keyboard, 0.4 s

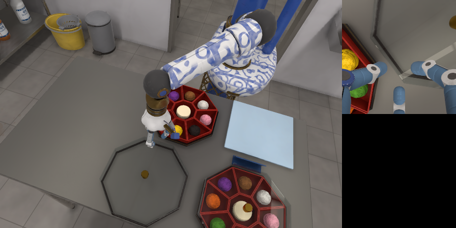R -7 660 351, -1 100 -7, -99 -2 -17, 39, tips 0 -27 147, 24 14 147, -23 14 147. Base. Camera 757, 6 83 56, 100 -7 0

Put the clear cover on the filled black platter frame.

> a18 f1 s82 k4 e10 j3
